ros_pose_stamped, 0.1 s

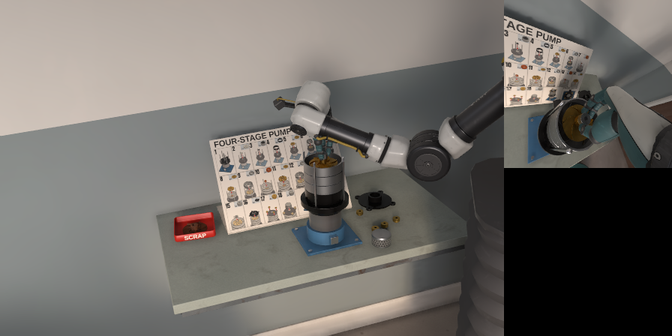R 507 -374 280, 0 0 -100, -14 -99 0, 16, tips 15 30 124, 24 62 125, 6 60 125, -10 43 56, -22 42 51. Base. Camera 247 947 880, 31 -85 -43, -95 -30 -9
pose: {position: {x: 0.5072, y: -0.3741, z: 0.2800}, orientation: {x: -0.997, y: 0.072, z: -0.001, w: 0.001}}
gripper: {position: 0.0162}
thumb: {thumb_x: 0.0150, thumb_y: 0.0301, thumb_z: 0.1242}
index: {index_x: 0.0237, index_y: 0.0621, index_z: 0.1255}
middle: {middle_x: 0.0060, middle_y: 0.0604, middle_z: 0.1249}
ring: {ring_x: -0.0101, ring_y: 0.0432, ring_z: 0.0559}
little: {little_x: -0.0219, little_y: 0.0418, little_z: 0.0513}
base: {forward: 0.0000, left: 0.0000, turn_left: 0.000}

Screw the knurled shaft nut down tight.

pose: {position: {x: 0.5087, y: -0.3740, z: 0.2801}, orientation: {x: -0.998, y: 0.064, z: -0.001, w: 0.002}}
gripper: {position: 0.0199}
thumb: {thumb_x: 0.0144, thumb_y: 0.0270, thumb_z: 0.1242}
index: {index_x: 0.0237, index_y: 0.0651, index_z: 0.1255}
middle: {middle_x: 0.0071, middle_y: 0.0635, middle_z: 0.1249}
ring: {ring_x: -0.0104, ring_y: 0.0427, ring_z: 0.0560}
little: {little_x: -0.0214, little_y: 0.0413, little_z: 0.0517}
base: {forward: 0.0000, left: -0.0001, turn_left: 0.000}
